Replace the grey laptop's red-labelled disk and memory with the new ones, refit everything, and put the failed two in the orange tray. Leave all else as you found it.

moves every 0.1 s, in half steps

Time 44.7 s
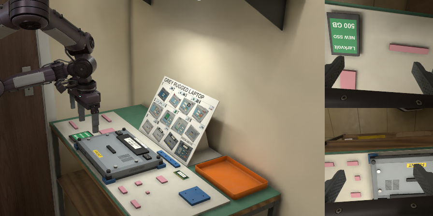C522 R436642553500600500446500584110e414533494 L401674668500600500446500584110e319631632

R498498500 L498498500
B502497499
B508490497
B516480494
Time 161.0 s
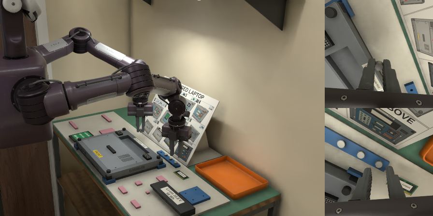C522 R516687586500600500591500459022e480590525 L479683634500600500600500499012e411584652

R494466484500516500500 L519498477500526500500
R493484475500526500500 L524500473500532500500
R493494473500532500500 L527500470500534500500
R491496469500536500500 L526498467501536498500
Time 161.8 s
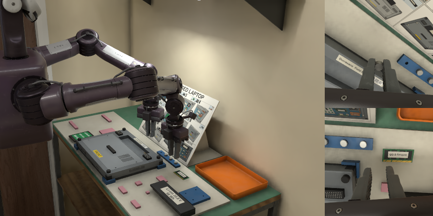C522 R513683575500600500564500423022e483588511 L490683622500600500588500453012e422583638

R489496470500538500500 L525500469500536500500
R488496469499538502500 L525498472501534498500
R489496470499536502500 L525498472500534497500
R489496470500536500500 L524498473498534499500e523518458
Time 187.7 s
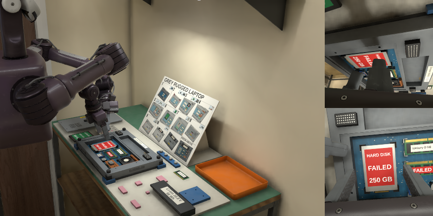C522 R439681618522597513552500415077e458580553 L441683635511582444598500519000e362600675

hold
R500516497 L500518497
R500532497 L501536496
R500544497 L500536497
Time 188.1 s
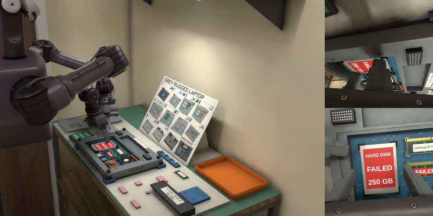C522 R439686618522597513552500414077e458582554 L441688635511582444598500519000e363601675

R500546497e504542508 L500526497
R498538496e509548504 L498514496
R501526496e506536502 L498512496500500500500
R504514498e502518501 Le509500501
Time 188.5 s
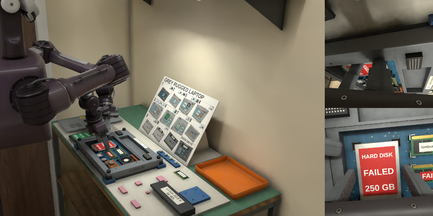C522 R439693618522597513552500414077e460590555 L441689635511582443598499519000e363602675

Re499506502
hold
R498498499500500500460
R498498499500500500460
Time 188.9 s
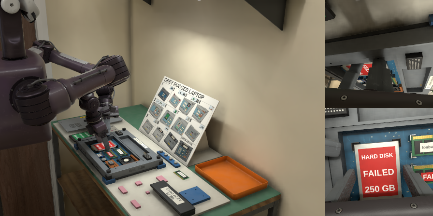C522 R439694618522597513552500415077e459591555 L441689635511581443598500519000e363602675

R500498497500500500460
hold
R501498498500500500460
R501498498500500500490
R501498498500500500490
R501498498500500500490
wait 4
R500490497 L498516496
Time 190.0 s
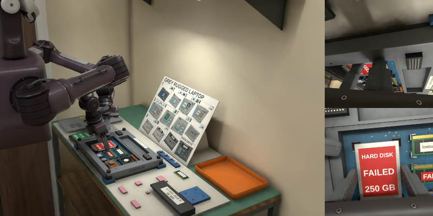C522 R439694618522597513552500415069e459591555 L441689635511581443598500519000e364602675

R500480497 L498520496
R498470496
R498462496
R496466495
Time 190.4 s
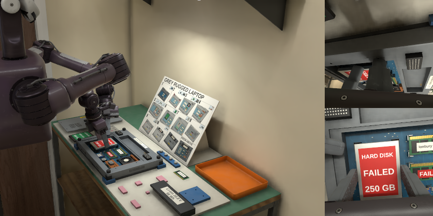C522 R438689617522597514552500415069e460588554 L441689635511581443598499519000e364602675

R497480498
R500488500
hold
hold
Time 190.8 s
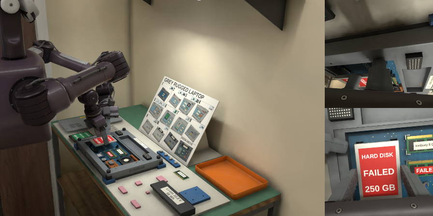C522 R438687617522597513552500415069e460587553 L441689635511581443598499519000e364602675

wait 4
R501500498
hold
hold
hold
R505486496 L498498496
R514476491 L498476496503500502540
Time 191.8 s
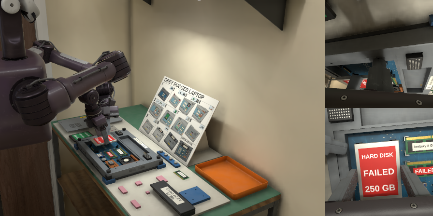C522 R439685617522597513552500414069e460586553 L441688635511582443598500519000e364602675

R535480476 L495460496504504498540
R554490460 L490460497506506495540
R571496450 L482478502510512493540
R584498445 L476496505514520491540
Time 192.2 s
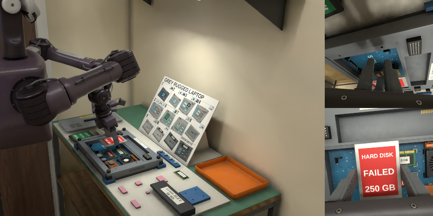C522 R452683609522597513552500415069e468584544 L439682635510584447599495512022e360600675

R591498442 L471506509517524490540
R591498442 L469506509518526488540
R589498441e534488426 L466506510520528490540
R588498440e528488427 L466506510520530490500
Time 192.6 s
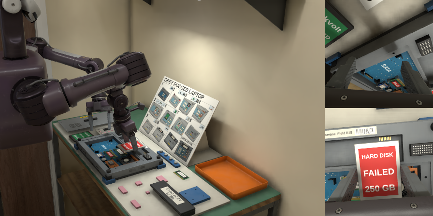C522 R473683596522597513552500415069e477581527 L432684638508590458599487490080e356599675

R589498441e523494430 L466506510520530490500
R588500443e519498432 L467506508519530491500
R588498443e514498436 L469504509517530493500
R589498441 L467504511519530494500
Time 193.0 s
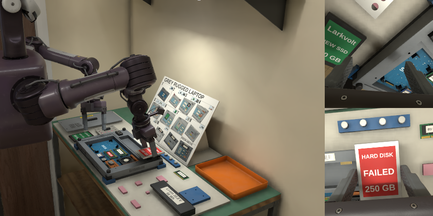C522 R492683584522597513552500415069e481580511 L425685641506595469592483466084e351598674

R591498442 L466506510519530494500
R591498445 L466506510518530496500
R593500449 L467504511518530496500
R596504456 L467504511518530496500
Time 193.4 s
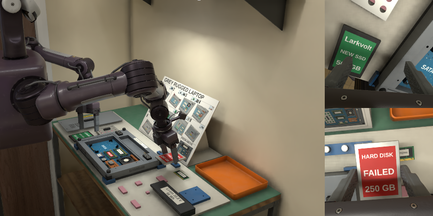C522 R510683574522597513552500415069e483581500 L419686643504598480583486446084e347598673

R599508468 L467504511518530498500
R601510479e507532510 L467504511517532500500
R602514492 L467504511516532502500
R602518502 L469504509516530502500
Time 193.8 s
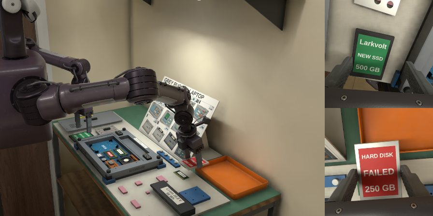C522 R536687569521597513552500415069e484587501 L411687646501600494565495424084e343599673

R601518511e502554566 L473504507513524502500
R593520515 L479502505509518501500
R575518515 L489500502
R557510514 L496498499503502500500
